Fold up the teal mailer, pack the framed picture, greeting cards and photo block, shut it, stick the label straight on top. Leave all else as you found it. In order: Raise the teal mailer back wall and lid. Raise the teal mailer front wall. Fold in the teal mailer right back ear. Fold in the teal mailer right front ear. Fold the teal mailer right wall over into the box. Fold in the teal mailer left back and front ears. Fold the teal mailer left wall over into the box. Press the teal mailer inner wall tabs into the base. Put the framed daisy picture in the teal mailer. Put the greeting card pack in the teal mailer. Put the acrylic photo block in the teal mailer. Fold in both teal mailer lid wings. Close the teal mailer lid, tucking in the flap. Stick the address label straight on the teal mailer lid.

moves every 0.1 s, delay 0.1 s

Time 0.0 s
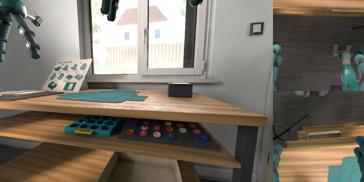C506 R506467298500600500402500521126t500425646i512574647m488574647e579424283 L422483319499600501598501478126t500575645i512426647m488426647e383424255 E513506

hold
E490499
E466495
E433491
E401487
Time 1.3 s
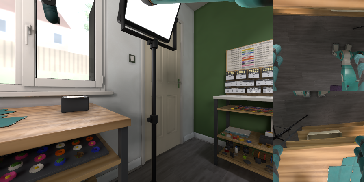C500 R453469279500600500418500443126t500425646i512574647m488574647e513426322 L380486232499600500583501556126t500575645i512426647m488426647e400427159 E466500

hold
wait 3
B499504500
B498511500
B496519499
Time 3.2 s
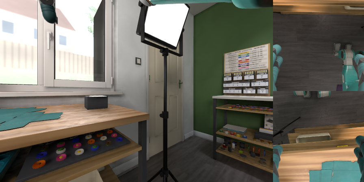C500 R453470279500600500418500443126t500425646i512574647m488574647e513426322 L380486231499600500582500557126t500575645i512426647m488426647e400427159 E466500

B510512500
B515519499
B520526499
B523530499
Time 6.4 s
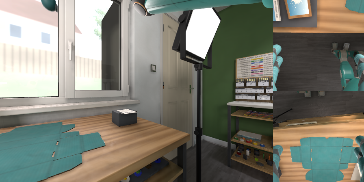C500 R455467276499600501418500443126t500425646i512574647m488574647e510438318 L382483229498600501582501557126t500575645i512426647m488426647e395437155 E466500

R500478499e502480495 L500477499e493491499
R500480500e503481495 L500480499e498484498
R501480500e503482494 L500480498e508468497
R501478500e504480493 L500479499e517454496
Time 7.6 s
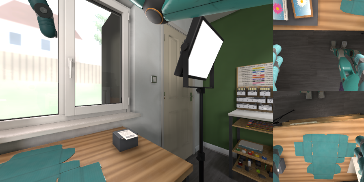C500 R456478274500600500418500442126t500425646i512574647m488574647e516450307 L383494226499600500582501557126t500575645i512426647m488426647e409428156 E466500

hold
L501498499
E502501
E518510
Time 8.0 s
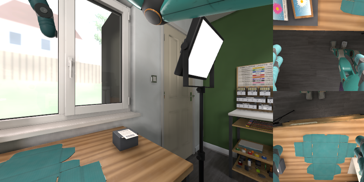C500 R456477274500600500418500442126t500425646i512574647m488574647e516450307 L383494226499600500582501557126t500575645i512426647m488426647e408429156 E466500

R500499500 E548527
E582546
E609562
E621569
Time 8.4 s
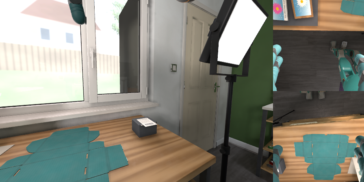C507 R467475282500600500408500461126t500425646i512574647m488574647e533447302 L386491251499600500593501538126t500575645i512426647m488426647e395426177 E478507

E615565
L500499500 E591551
E556531
hold
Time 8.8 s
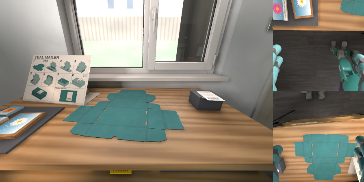C522 R496468292500600500400500507126t500425646i512574647m488574647e563441280 L409484301499600501600501492126t500575645i512426647m488426647e384420230 E505522

hold
hold
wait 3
R500500500
R499503504500501502500
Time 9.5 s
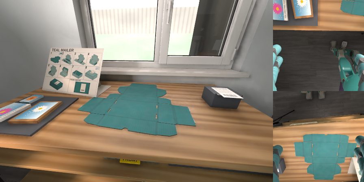C524 R500467292500600500401500513126t500425646i512574647m488574647e566440276 L414484306499600501599501487126t500575645i512426647m488426647e385419237 E508524

R497509515501501505500
R497518530503501508500
R497529544505502512500
R500538557507502514500
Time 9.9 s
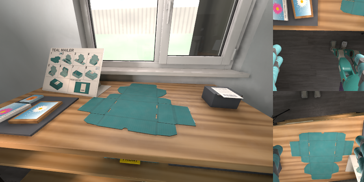C524 R498472299493600502401493514126t500425646i512574647m488574647e568444277 L414484306500600501599501487126t500575645i512426647m488426647e385419237 E508524

R507548570511503514500
R517556577515503512500
R528564579518503509500e521552499
R539570576520502504500e521554495
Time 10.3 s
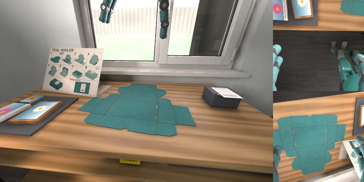C524 R500491327475595516405472515126t500425646i512574647m488574647e575460279 L414484306500600501599501487126t500575645i512426647m488426647e385419237 E508524

R548574568521500499500e521553491
R555574556520499495500e521549488
R555570543518498492500e519545485
R552562531516497490500e516539485
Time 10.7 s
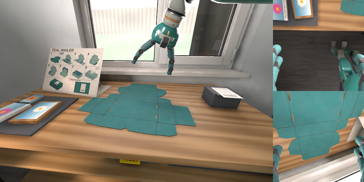C524 R519522357474587542405468507126t500425646i512574647m488574647e583483276 L414484306500600501599501487126t500575645i512426647m488426647e385419237 E508524

R545552520513497490500e513532485
R534539511510497492500e510523488
R521524506506498494500e506514492
R510512502
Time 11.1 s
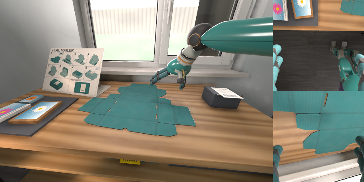C524 R537542367482581555402479499126t500425646i512574647m488574647e588496270 L414484306500600501599501487126t500575645i512426647m488426647e385419237 E508524

hold
R500499500501500500500
hold
hold
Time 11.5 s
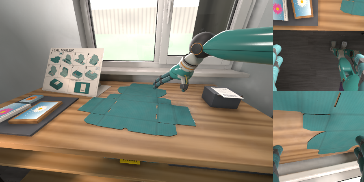C524 R541547368484580558402483497126t500425646i512574647m488574647e589498270 L414484306500600501599501487126t500575645i512426647m488426647e385419237 E508524

hold
L501501502501499497500
L503501505502497494500
L505502508504495490500e492507497
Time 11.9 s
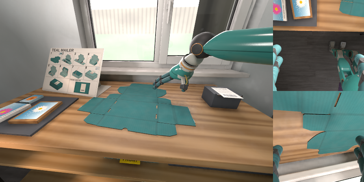C524 R541547368484580558402483497126t500425646i512574647m488574647e589498270 L414484307502600502599498488126t500575645i512426647m488426647e384419237 E508524

L508502511506493486500e488510495
L510502514507491482500e484515494
L511500518509490478500e482519494
L512498522510488475500e479525494
